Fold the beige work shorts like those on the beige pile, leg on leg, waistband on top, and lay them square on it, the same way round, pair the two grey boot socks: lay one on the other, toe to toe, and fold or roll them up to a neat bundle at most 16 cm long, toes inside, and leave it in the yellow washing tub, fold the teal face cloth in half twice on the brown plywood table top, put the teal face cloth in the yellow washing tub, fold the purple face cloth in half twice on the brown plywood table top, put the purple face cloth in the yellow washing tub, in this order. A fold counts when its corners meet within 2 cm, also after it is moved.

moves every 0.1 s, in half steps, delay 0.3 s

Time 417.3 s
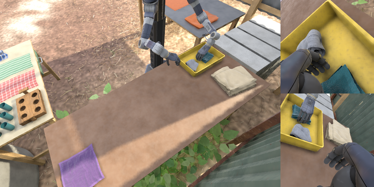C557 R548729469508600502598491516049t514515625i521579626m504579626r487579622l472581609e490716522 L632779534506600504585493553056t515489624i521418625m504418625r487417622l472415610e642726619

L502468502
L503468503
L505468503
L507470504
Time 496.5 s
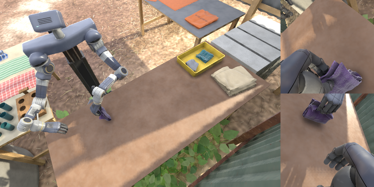C557 R330749342501600500598499517047t515516624i521578626m503578626r487579622l472580610e277736393 L394758383519597512584477550004t516460623i521441625m504441625r488446621l473445609e440729451

L503488505
hold
hold
hold
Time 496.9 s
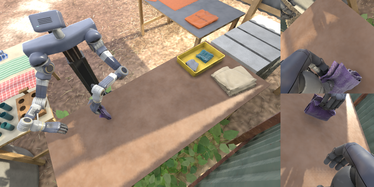C557 R330749342500600500598500517047t515516624i521578626m503578626r487579622l472580610e277736393 L396754383520597512583476550004t516460623i521441625m504441625r488446621l473445609e440727451

R500496502 L500496502
R500484502e498484498 L500486502e500482498
R502468502e500466498 L501468504e502466498
R501454504e500456498 L501454504e500456498
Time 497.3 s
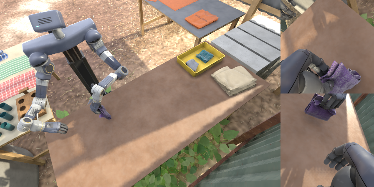C557 R330749342501600500598500517047t515516624i521578626m503578626r487579622l472580610e277736393 L396754383521597512583476550004t516460623i521441625m504442625r488446621l473445609e440727451

R501446504e501454494 L501448504e499452496
R499450504e501454496 L500452502e499454496
R502454502e500456498 L500454502e498456498
R502458502e502458498 L502458502e498458498
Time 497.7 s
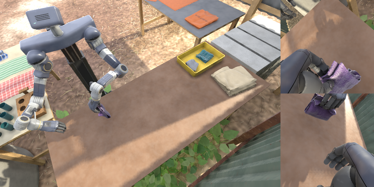C557 R330740342500600500598500517047t515516624i521578626m503578626r487579622l472580610e276727393 L396744384521597512583476550004t516460623i521441625m504442625r488446621l473445609e441718450

R502466502e502462500 L502466502e500462500
R501482504e501474504 L501482504e500472502
Le498488502
R500498502
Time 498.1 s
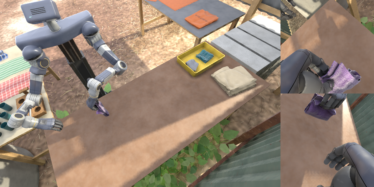C557 R330731342501600500598499517047t515516624i521578626m503578626r487579622l472580610e276718393 L396735383521597512583476550004t516460623i521441625m504441625r488446621l473445609e441709450

hold
hold
L500496502
hold
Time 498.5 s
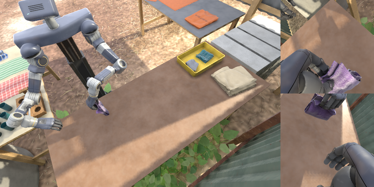C557 R330731342501600500598499517047t515516624i521578626m503578626r487579622l472580610e276717394 L396735384521597512583476550004t516460623i521441625m504442625r488446621l473445609e441708451

hold
hold
hold
hold
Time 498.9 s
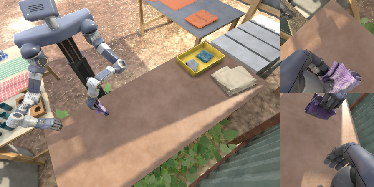C557 R330731342501600500598499517047t515516624i521578626m503578626r487579622l472580610e276717394 L396735383521597512583476550004t516460623i521441625m504442625r488446621l473445609e441708451

B500503500
B500507500
B499513500
B499518500
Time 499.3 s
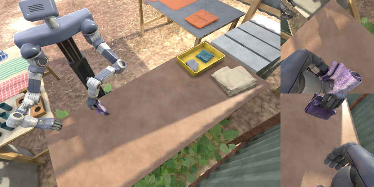C557 R330731342501600500598499517047t515516624i521578626m503578626r487579622l472580610e276717394 L396735383521597512583476550004t516460623i521441625m504442625r488446621l473445609e441708451

B499523501
B499527501
B498532500
B498536500
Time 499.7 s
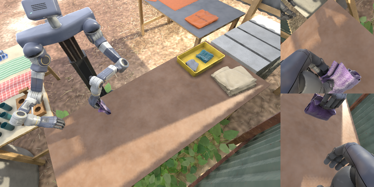C557 R337731346501600500598499518047t515516624i521578626m503578626r487579622l472580610e283717397 L402735388521597512583476550004t516460623i521441625m504442625r488446621l473445609e447708455

B498540501
B498544501
B498548501
B498552501
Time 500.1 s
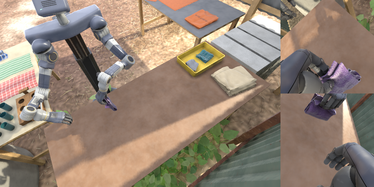C557 R350731354501600500598499518047t515516624i521578626m503578626r487579622l472580610e296717406 L415735396521597512583476550004t516460623i521441625m504441625r488446621l473445609e460708464

B497555501
B497558501
B497561501
B497564501
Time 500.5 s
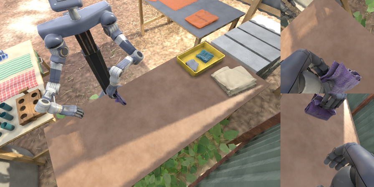C557 R367731364501600500598499518047t515516624i521578626m503578626r487579622l472580610e310717414 L432735406521597512583476550004t516460623i521441625m504442625r488446621l473445609e474708472

B496566501
B496568501
B497570501
B497572501
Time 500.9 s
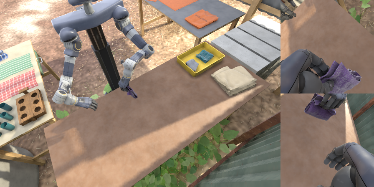C557 R393731381501600500598499518047t515516624i521578626m503578626r487579622l472580610e339717432 L459735423520597512583476550004t516460623i521441625m504441625r488446621l473445609e503708491

B496573501
B496574501
B497574501
B497574501
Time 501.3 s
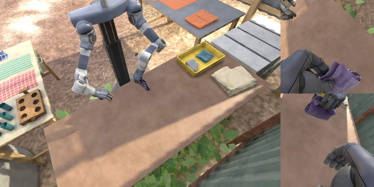C557 R417731396501600500598499519047t515516624i521578626m503578626r487579622l472580610e359717445 L482735438520597512583476551004t516460623i521441625m504441625r488446621l473445609e523708504

B496574501
B496574501
B496573501
B496572501
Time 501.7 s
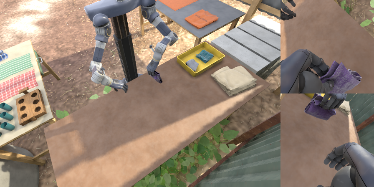C557 R448731416500600500598500519047t515516624i521578626m503578626r487579622l472580610e394717467 L513735458520597512583476551004t516460623i521441625m504441625r488446621l473445609e557708526

B497570502
B497568502
B497566501
B497564500
